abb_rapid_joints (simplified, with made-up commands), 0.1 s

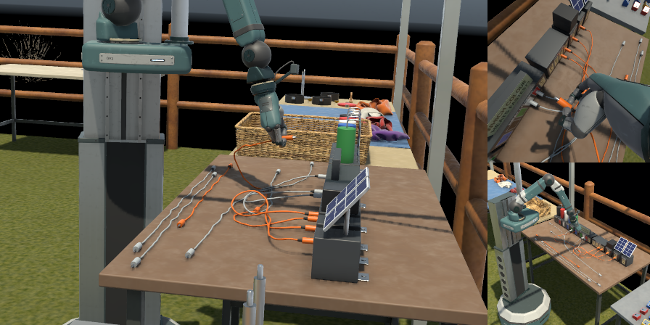R joints -50 49 106 8 77, 378 437 172, -38 46 -80, 82 -24 -52, 1, tips 18 35 106, 19 56 107, 7 45 61. Torso joints 839. Base. Camera 2174 81 498, -97 14 -21, 13 99 4
MoveAbsJ [-50.1,48.6,106.4,7.7,77.4], v10, fine, tool0;
g_MoveTo 0.9;
Set_thumb [18.0,35.0,105.6];
Set_index [19.0,56.5,107.5];
Set_middle [6.7,45.2,61.4];
Set_torso [839.4];
Set_base [0.0,0.0,0.0];

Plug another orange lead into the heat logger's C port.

MoveAbsJ [-49.7,52.4,103.7,6.6,77.6], v200, fine, tool0;
g_MoveTo 0.0;
Set_thumb [19.6,44.8,101.0];
Set_index [20.5,46.8,101.8];
Set_middle [6.6,45.8,61.2];
Set_base [-0.1,0.0,0.0];
